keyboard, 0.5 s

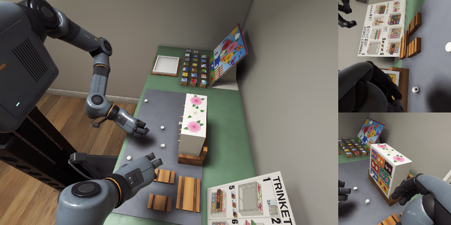R -85 479 183, -18 91 38, 90 -1 44, 74, tips 17 1 124, 28 92 125, 6 92 125, -13 40 66. L -106 614 404, 59 74 30, -63 19 76, 6, tips 16 -36 123, 25 -60 124, 6 -57 124, -14 -43 56. Base. Camera 719, 1 77 64, 100 -2 0

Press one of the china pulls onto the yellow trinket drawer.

L> d14 r4 s9 i16 e20 l16 x6 thumb -1 3 2 index 0 -2 1 middle 0 -2 1
